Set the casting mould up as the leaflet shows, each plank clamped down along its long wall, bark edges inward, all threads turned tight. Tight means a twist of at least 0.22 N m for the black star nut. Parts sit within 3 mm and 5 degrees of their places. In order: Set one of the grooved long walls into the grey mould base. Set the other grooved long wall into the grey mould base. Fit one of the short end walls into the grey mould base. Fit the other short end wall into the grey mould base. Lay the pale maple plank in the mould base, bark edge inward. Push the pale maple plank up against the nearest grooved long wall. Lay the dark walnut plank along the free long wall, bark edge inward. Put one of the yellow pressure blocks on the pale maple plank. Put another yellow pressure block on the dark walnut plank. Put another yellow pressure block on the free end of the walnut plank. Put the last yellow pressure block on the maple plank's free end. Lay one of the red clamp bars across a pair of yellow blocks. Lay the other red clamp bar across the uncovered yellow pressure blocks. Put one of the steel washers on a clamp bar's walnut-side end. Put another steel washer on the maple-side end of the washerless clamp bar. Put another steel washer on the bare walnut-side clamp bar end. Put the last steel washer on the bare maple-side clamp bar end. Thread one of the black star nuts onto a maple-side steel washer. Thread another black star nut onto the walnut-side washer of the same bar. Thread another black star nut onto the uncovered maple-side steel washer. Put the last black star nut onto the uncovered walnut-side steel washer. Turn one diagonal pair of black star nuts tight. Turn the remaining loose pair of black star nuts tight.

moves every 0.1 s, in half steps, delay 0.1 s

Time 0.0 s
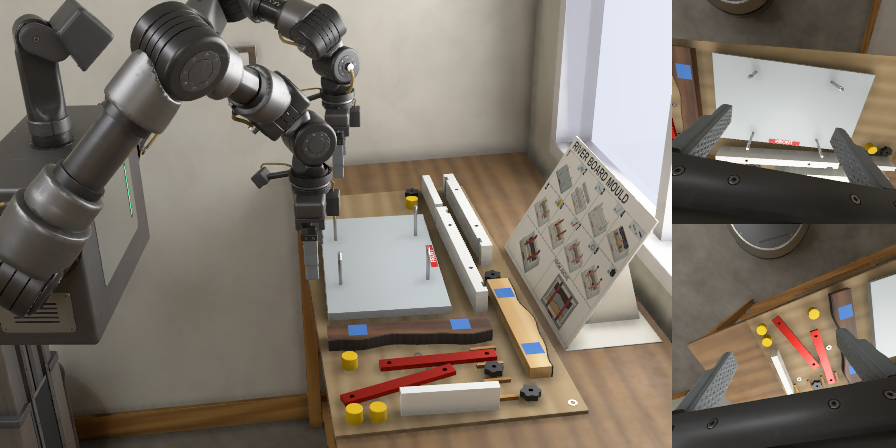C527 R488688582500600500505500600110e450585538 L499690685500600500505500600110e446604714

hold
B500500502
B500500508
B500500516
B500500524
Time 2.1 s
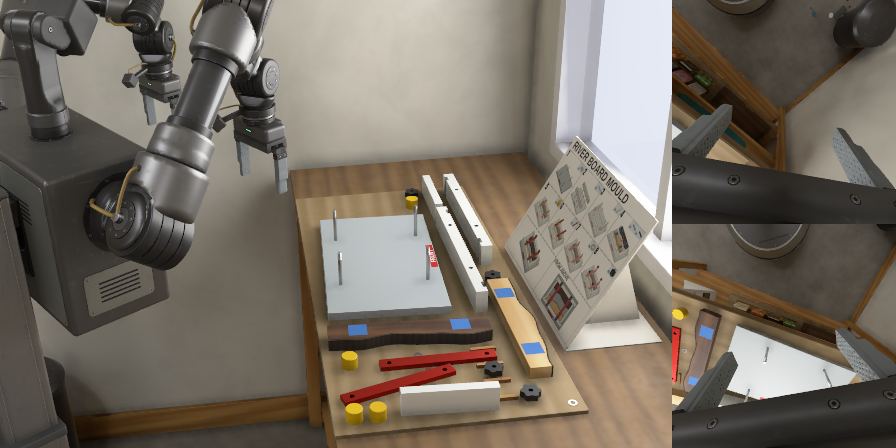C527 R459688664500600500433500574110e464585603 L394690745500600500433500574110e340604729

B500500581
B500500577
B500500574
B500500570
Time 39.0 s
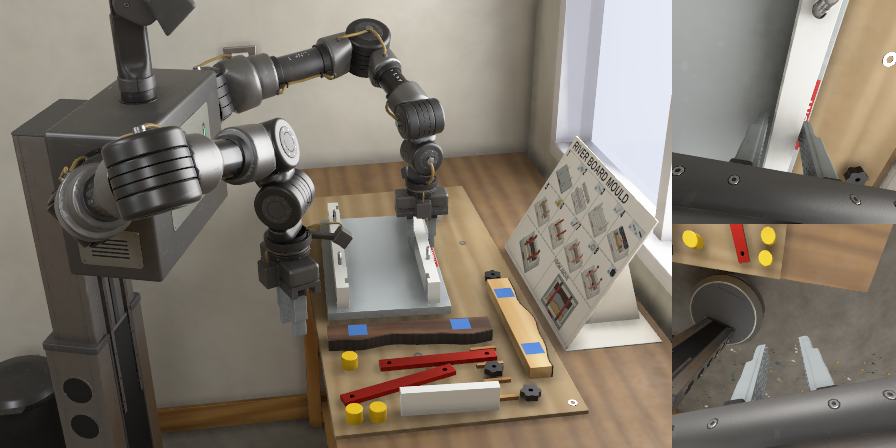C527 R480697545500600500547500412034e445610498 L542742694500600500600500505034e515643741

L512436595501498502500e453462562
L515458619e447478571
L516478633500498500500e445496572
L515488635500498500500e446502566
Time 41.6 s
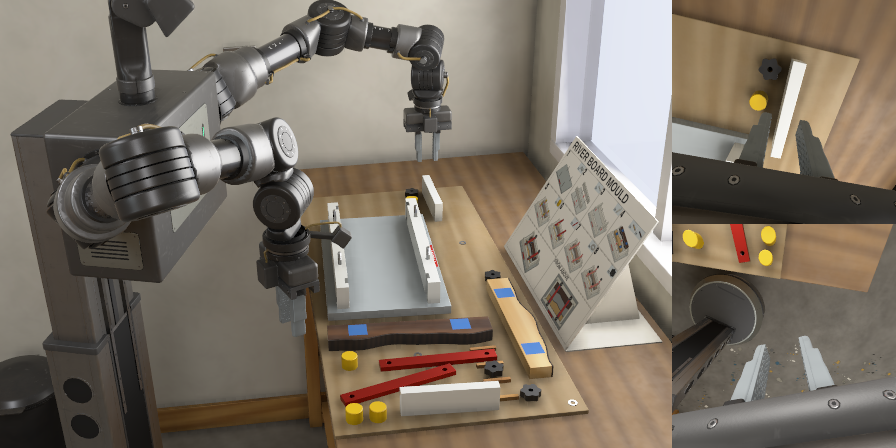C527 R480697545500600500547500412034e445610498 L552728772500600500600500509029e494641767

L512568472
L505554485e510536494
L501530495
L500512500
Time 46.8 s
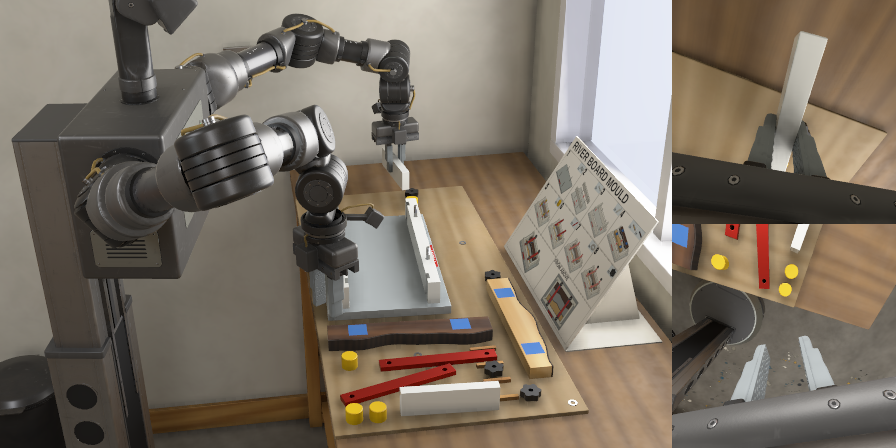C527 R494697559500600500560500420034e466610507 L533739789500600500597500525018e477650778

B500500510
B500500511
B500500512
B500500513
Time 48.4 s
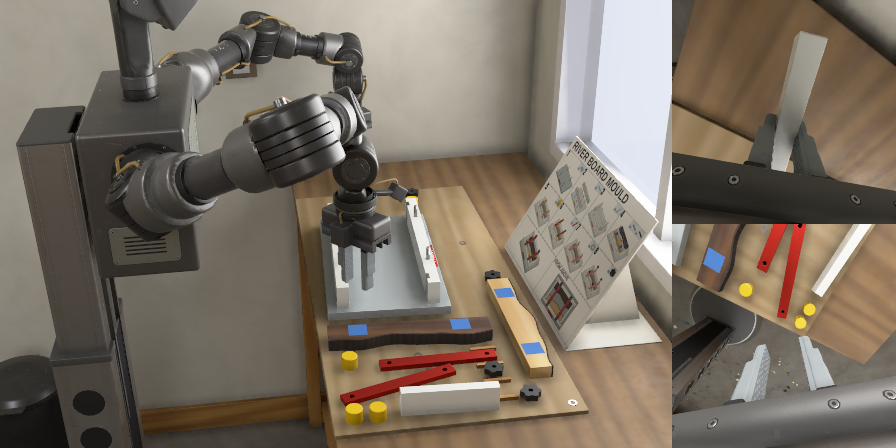C527 R506697577500600500573500432034e487610520 L504740811500600500591500542018e451650790

B500500515
B500500514
B500500513
B500500512
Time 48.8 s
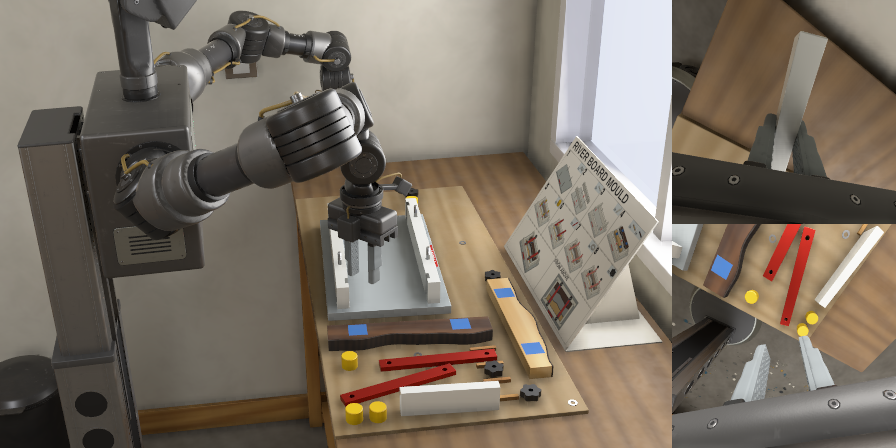C527 R509697582500600500576500436034e493610525 L496740815500600500589500546018e444650792

B500500510
B500500509
B500500507
B500500506
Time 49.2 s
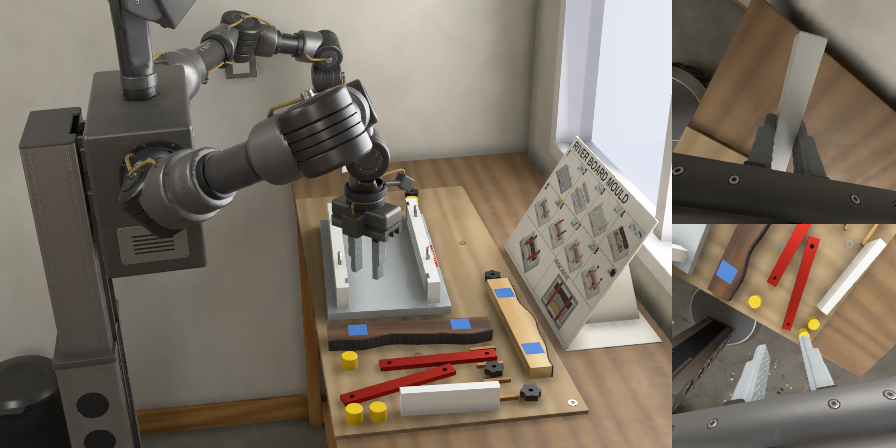C527 R510697585500600500578500438034e496610528 L491740818500600500587500549018e439650793

B500500504
hold
B500500501
B500500502
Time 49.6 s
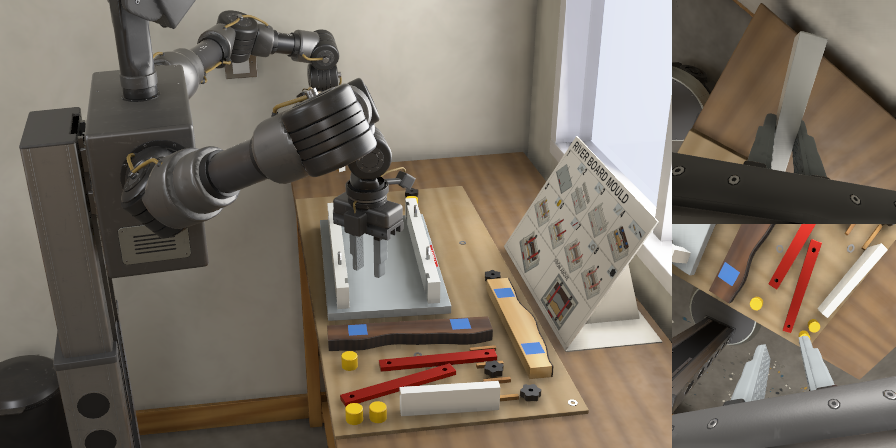C527 R511697586500600500579500439034e498610529 L489740819500600500587500550018e437650794

B500500503
B500500504
B500500506
B500500508
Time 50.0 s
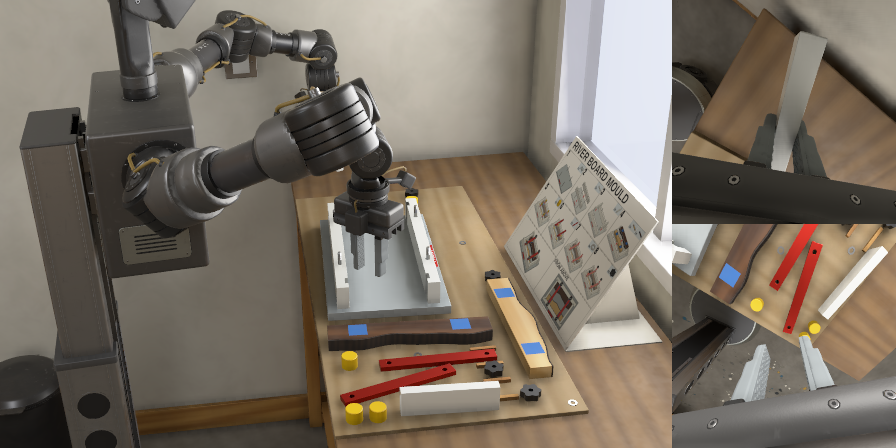C527 R511697587500600500579500439034e498610529 L487740820500600500586500551018e436650794

B500500508
B500500508
B500500508
B500500508
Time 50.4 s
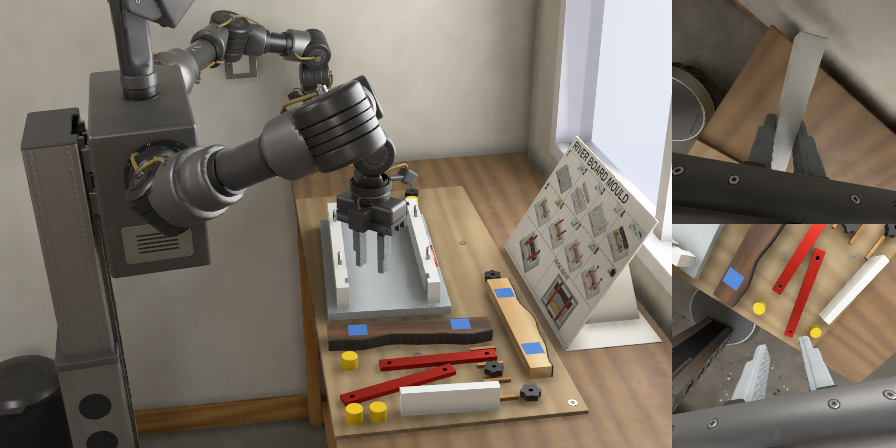C527 R512697590500600500581500441034e501610532 L483740822500600500585500553018e432650795

B500500507
B500500506
B500500505
hold
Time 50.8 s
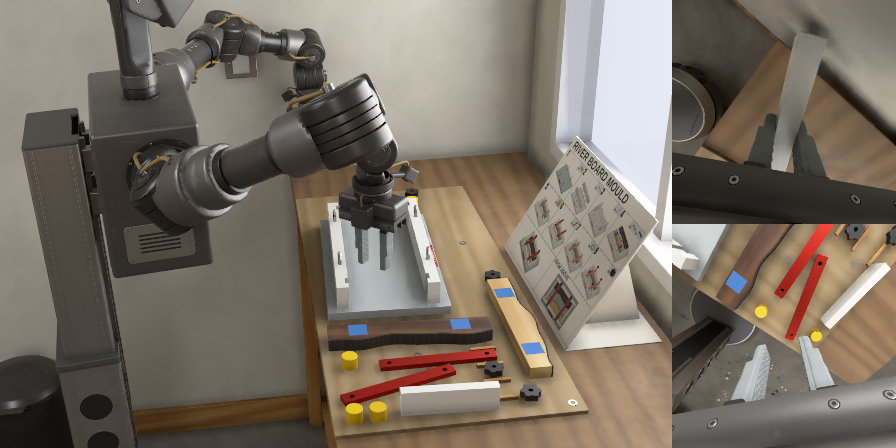C527 R513697592500600500582500443034e503610534 L479740823500600500584500554018e429650795

hold
hold
L498498501500500500500
hold
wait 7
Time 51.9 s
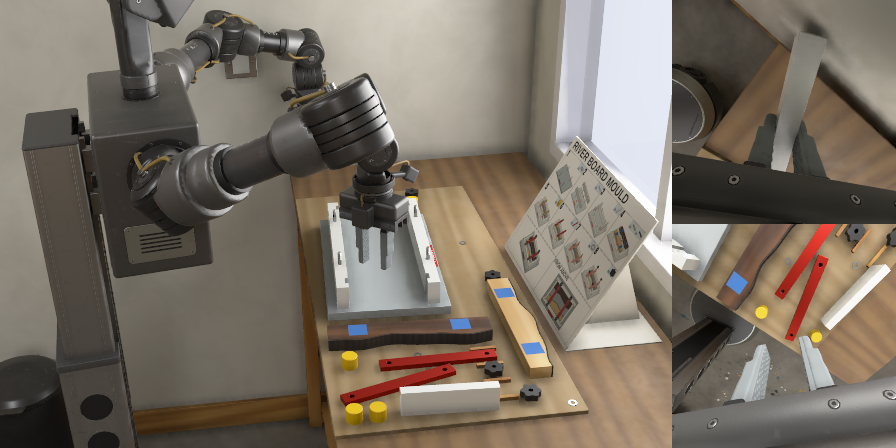C527 R513697593500600500582500443034e504610534 L478740824499600501584500555018e429650795

hold
L500498500500500500500
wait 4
L508494470497492499500
L516488437497482499500
L525480404499472498500
L531476387499468498500e496486500
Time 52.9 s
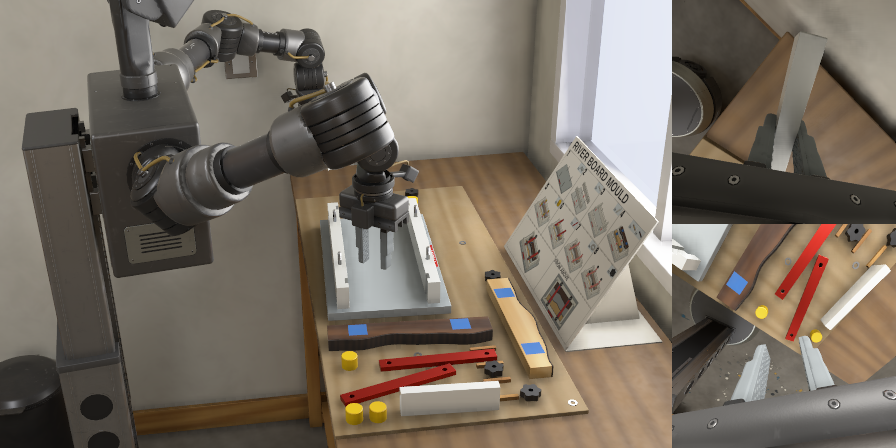C527 R513697593500600500582500443034e504610534 L480739818500600500580500559018e427650796

L535476375500464500500e513476495
L533476376498464501500e526474489
L534476373498464501500e539470484
L533478376498464501500e544472481
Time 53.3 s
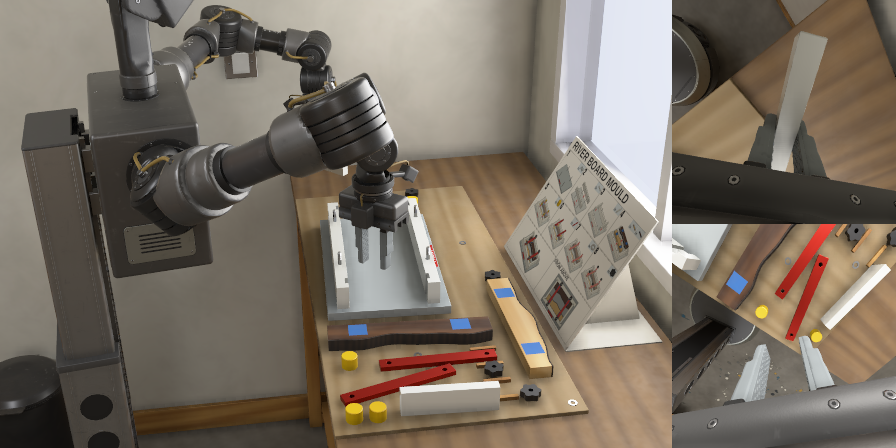C527 R513697592500600500582500443034e503610534 L486735795500600501564499576018e429646795

L534476373498462501500e557472475
L532478374498462501500e566466466
L534476373498462501500e570468461
L532478374500462500500e571478458
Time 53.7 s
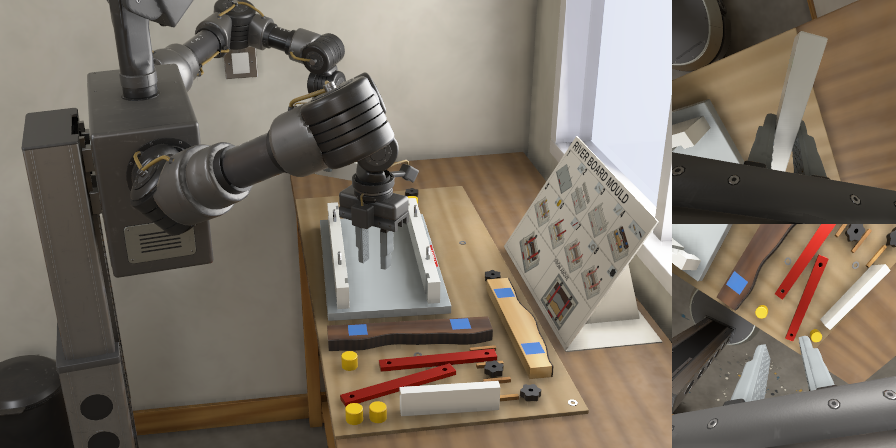C527 R513697593500600500582500443034e504610535 L493730771500600500543500590018e440640790

L535476375500462500500e576470448
L533478376498464501500e578464440
L533476378498464501500e577470434
L533476378499464498500e573480434
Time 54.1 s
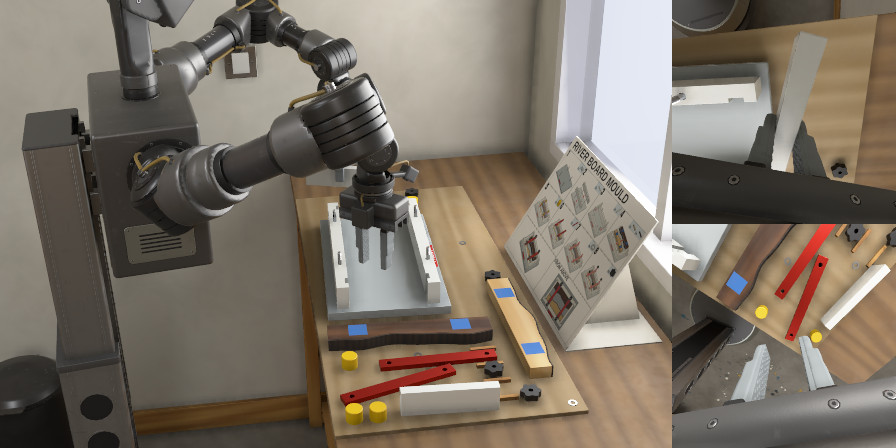C527 R513697593500600500582500443034e504610535 L500726747500600500519500598018e455634780

L528480398499468498500e561486438
L520486423500476500500
L511492459498486501500
hold
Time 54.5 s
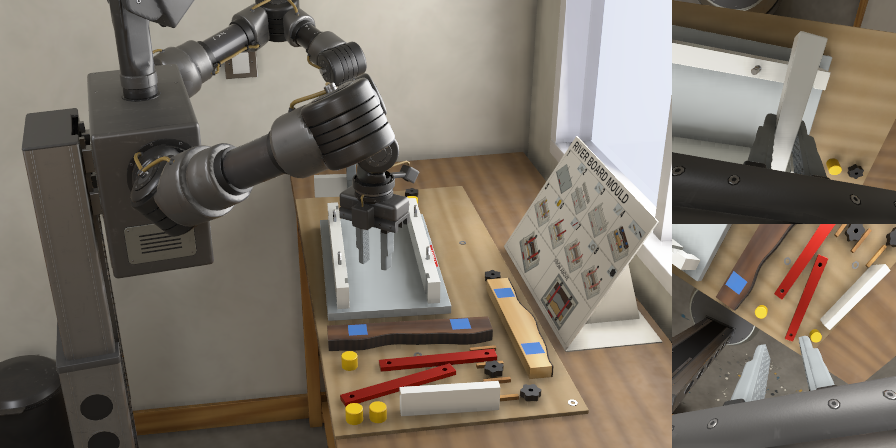C527 R514697592500600500582500443034e504610535 L505722726500600500498500600018e467631768

L500498500
hold
hold
L514508512502500499500
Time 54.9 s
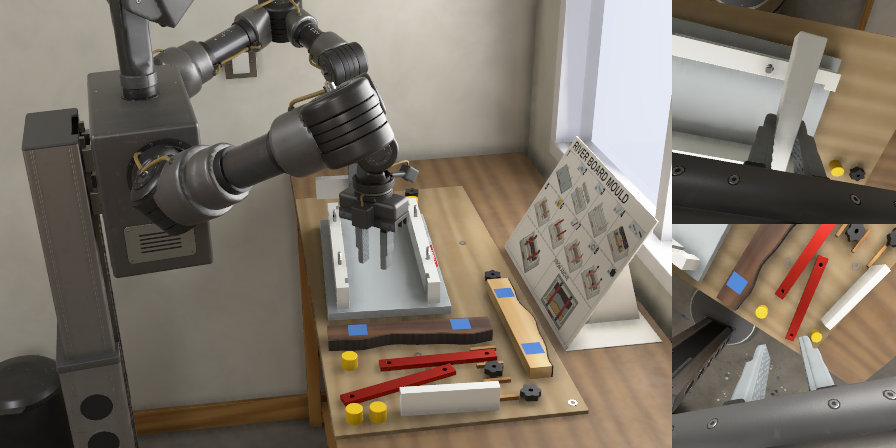C527 R513697593500600500582500443034e504610534 L506722724500600499496501600018e468631767

L528516528
L542526543
L547530549500498500500
L541532541
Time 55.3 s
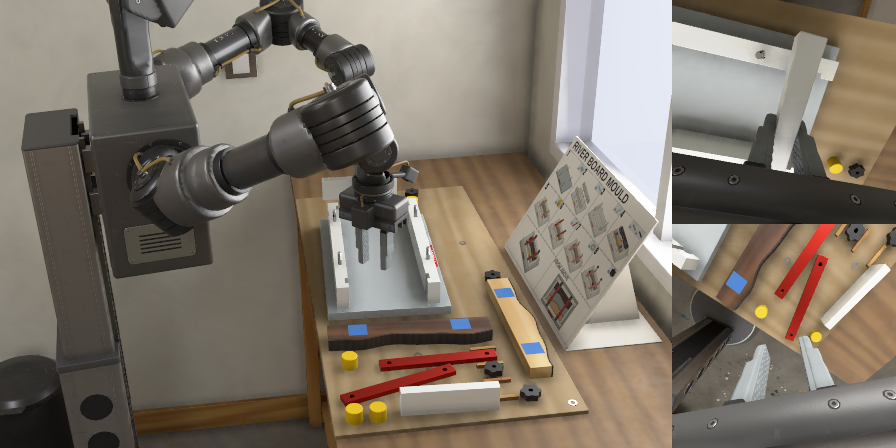C527 R513697592500600500582500443034e504610534 L510725728500600500496500600018e469633767

L528532528
L514524512
L504518502
L500512500
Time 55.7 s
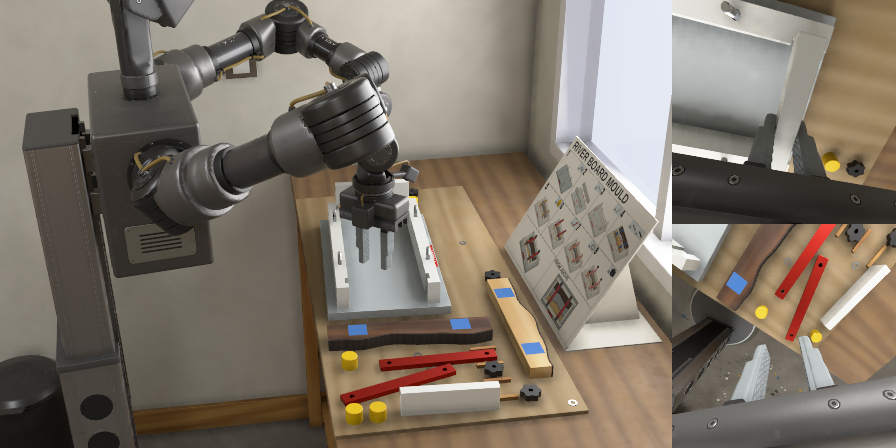C527 R514697593500600500582500443034e504610534 L517731735500600500495500600018e471638766

L500512500
L500512500
L499512498
L499508498
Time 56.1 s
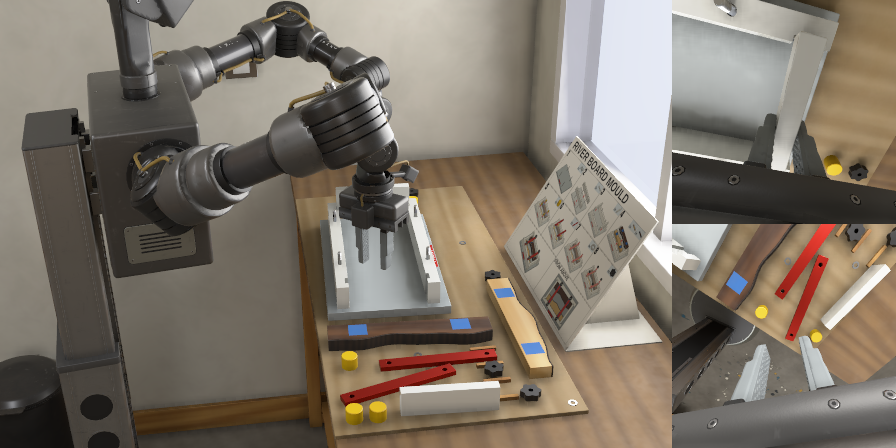C527 R513697593500600500582500443034e504610534 L517734735500600500495500600018e471640766

hold
hold
hold
hold
L500524500
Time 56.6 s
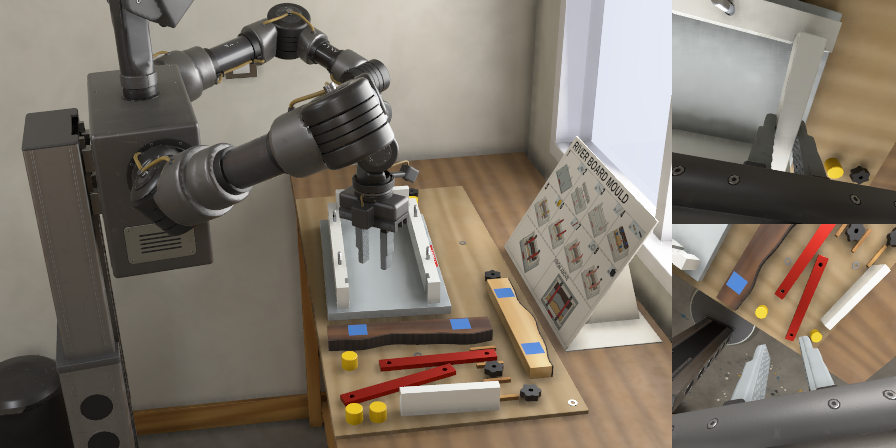C527 R513697593500600500582500443034e504610534 L517735735500600500495500600018e471641766

L498548501e509526495
L498560501
L501548502
L498528501
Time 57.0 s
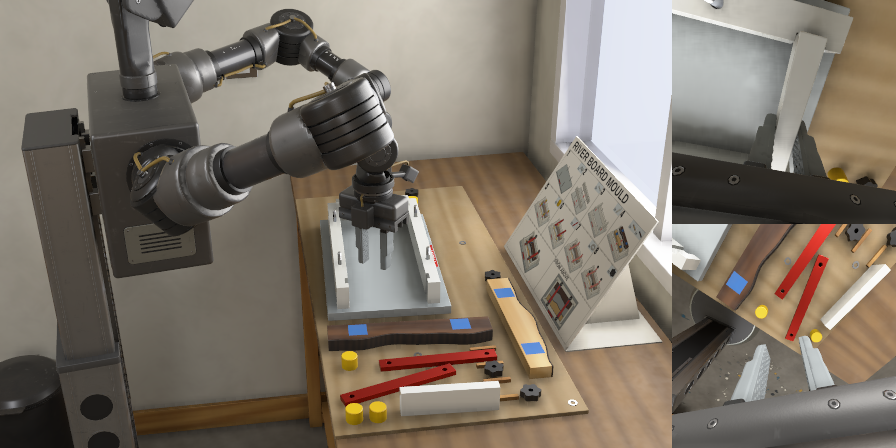C527 R513697592500600500582500443034e504610534 L517742735500600500495500600018e473645766

hold
hold
hold
hold
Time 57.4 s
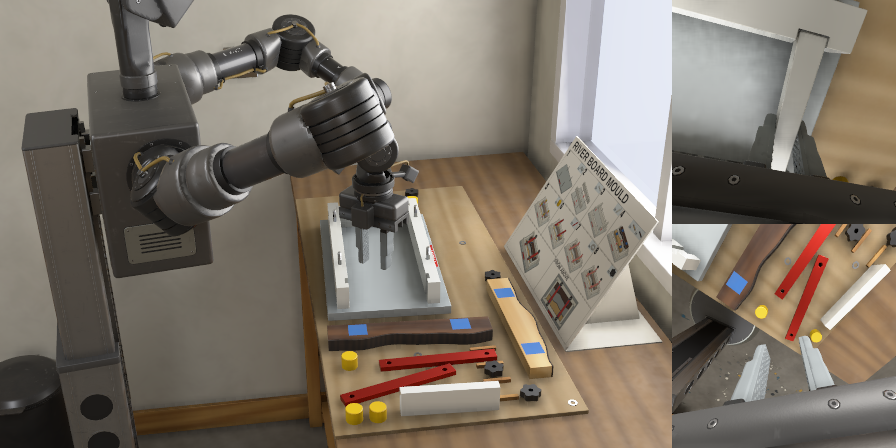C527 R513697592500600500582500443034e504610534 L517746735500600500495500600019e473647766

L501502502500500500510
hold
L500502500
hold
hold
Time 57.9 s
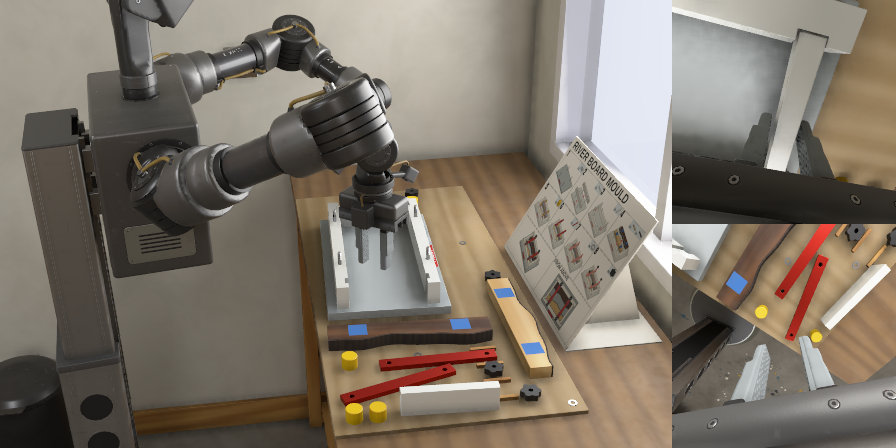C527 R513697592500600500582500443034e504610534 L517746735500600500495500600029e473647766

hold
R522516482500516500495 L500468500
R547532465500532500500 L497436499500502500500
R571552444500548500500 L480406498499512498500
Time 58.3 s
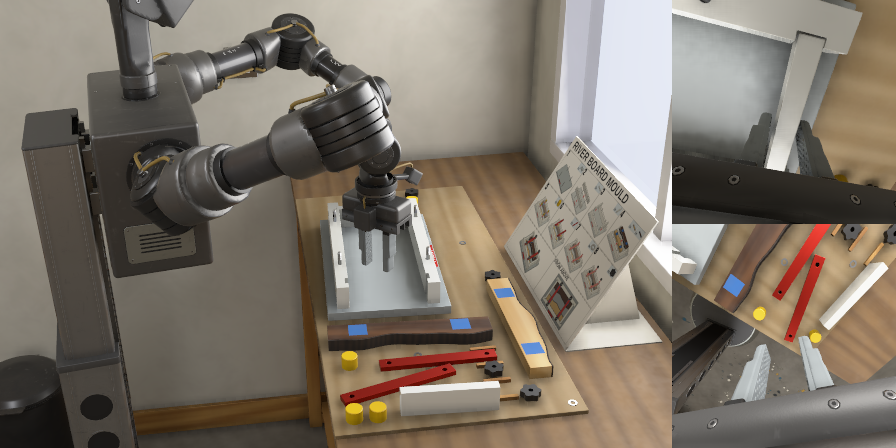C527 R516699591500600500578500438029e504611534 L517743735500600500495500600029e473647766

R584560434502556499500 L456398496500526500500e460426526
R590564428502562499500 L431398497500540500500e448422530
R592564427499564498500 L413406498501552502500
R593566429499564498500 L401412498500558500500
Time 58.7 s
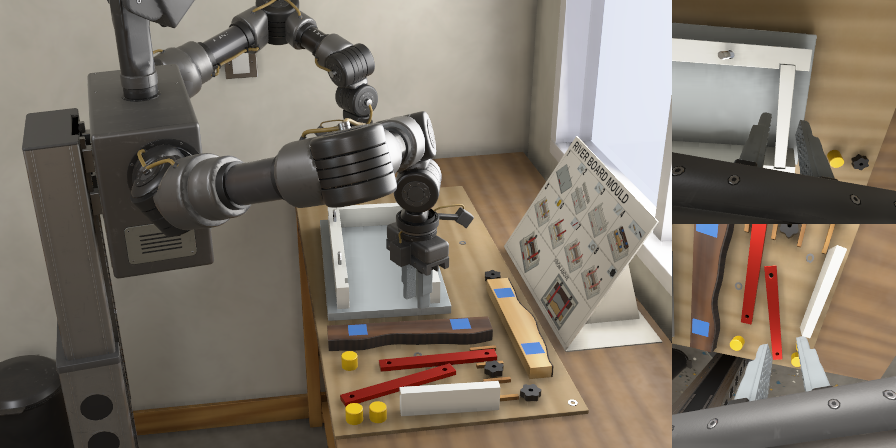C527 R530709580499600501554501416029e505622527 L510726734501600500510500599029e465633770

R592564432499562498500 L400414499500558500500e426422528
R578554443499552498500 L401414498501558502500e423418520
R561540454499540498500 L404416494499556503500e423428515
R533522473499524498500 L417428493499548503500
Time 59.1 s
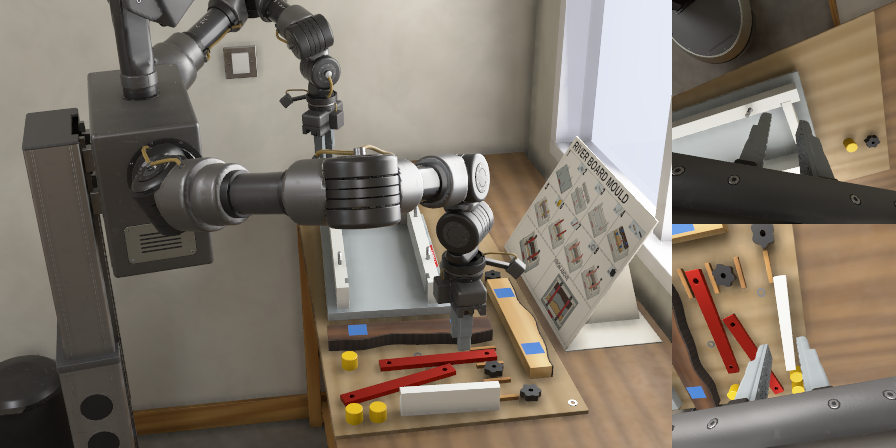C527 R549722566499600500513500401029e508631526 L488706734501600500552499586029e451619776

R513508490 L435446496499538503500
L463470501499522503500
L485490502
hold
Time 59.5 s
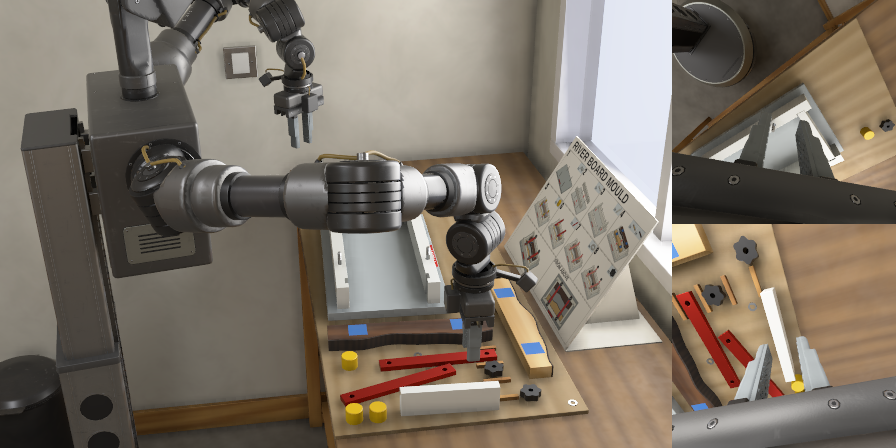C527 R552724563500600500506500400029e509633526 L477697733501600500569500572029e440611779

L502500499
hold
hold
hold
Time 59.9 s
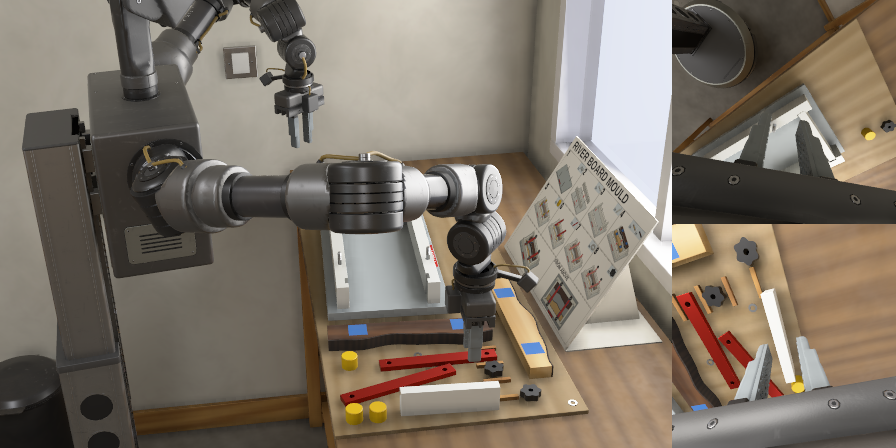C527 R552724563500600500506500400029e509633526 L477697733500600500569500572029e440611779

R499498503 L498500501
R499498503
hold
hold
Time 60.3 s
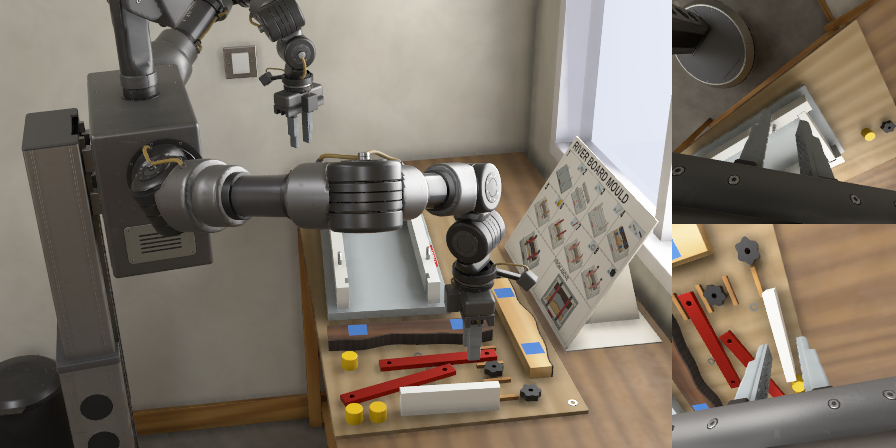C527 R552724564500600500506500400029e509633526 L477697733500600500569500572029e440611779

R488520503
R476542507e500518493
R464564510
R460572512502502499500e500550484
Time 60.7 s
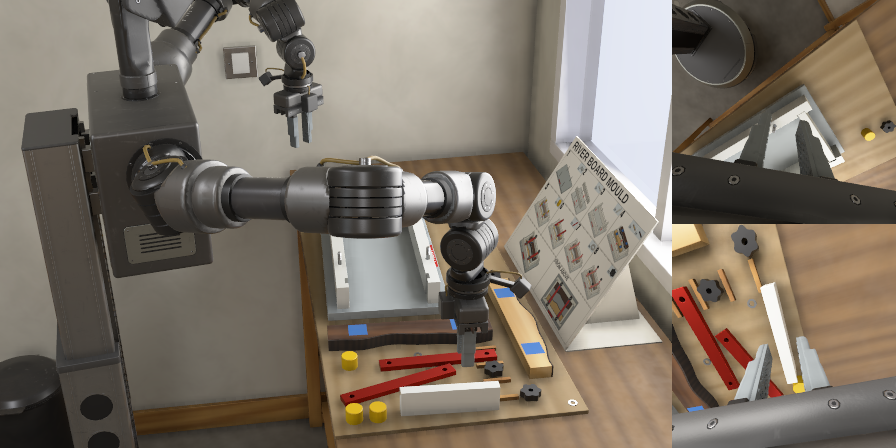C527 R549729564500600500506500400029e509635526 L477697733500600500569500573029e440611779

R467572510
R480556505
R494532501
R498512501
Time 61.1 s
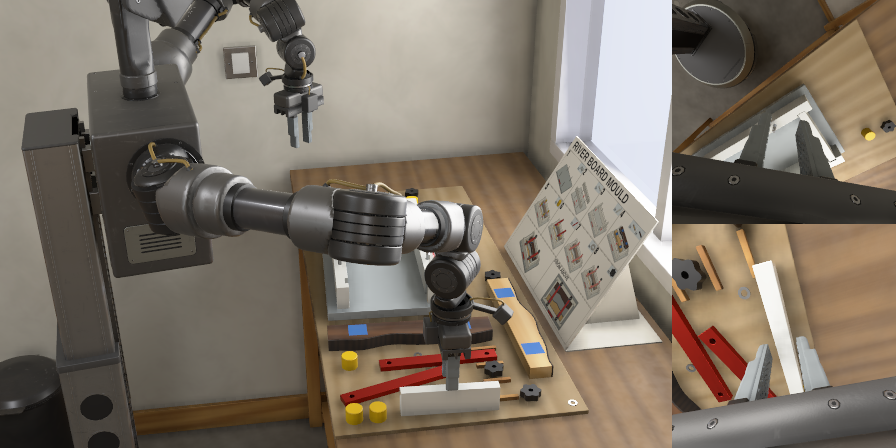C527 R544741566500600500505500400029e509643524 L477697733500600500569500573029e440611779

hold
hold
hold
L499498498
R500500500
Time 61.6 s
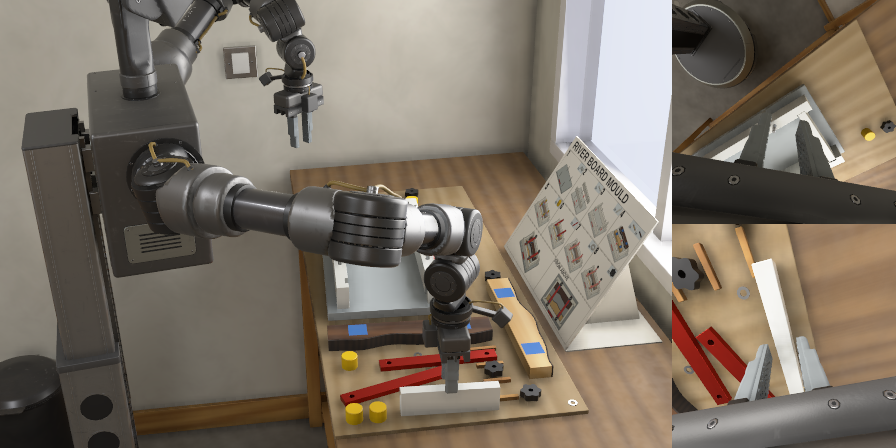C527 R543742566500600500505500400029e509644524 L477697733500600500569500573029e440611779

R502502499
hold
hold
hold
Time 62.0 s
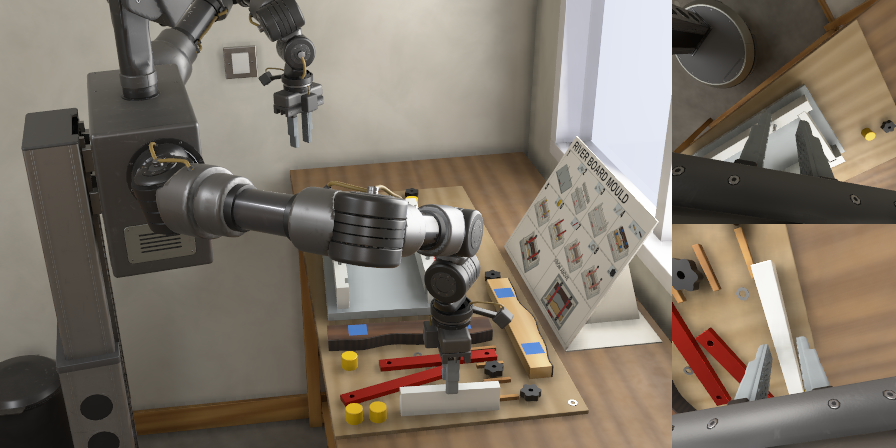C527 R544742566500600500505500400029e509644524 L477697733500600500569500572029e440611779

R500520500
R500538500
R500546500
R500536500
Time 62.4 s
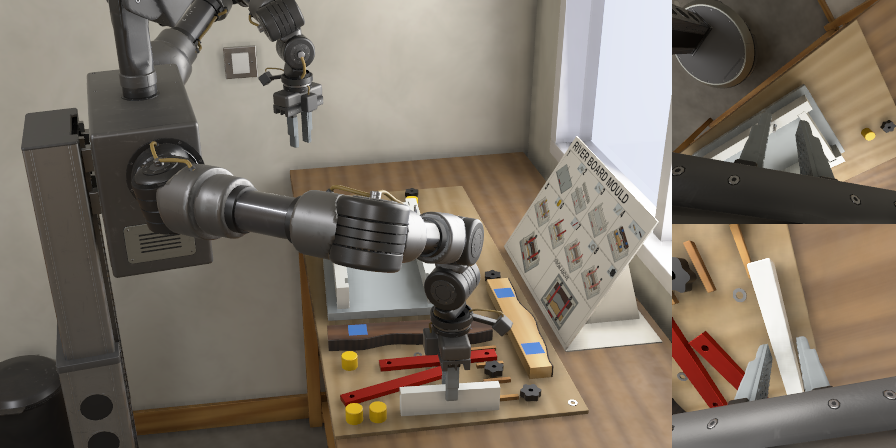C527 R544747566500600500505500400029e510646525 L477697733500600500569500572029e440611779

R498522501
hold
hold
hold
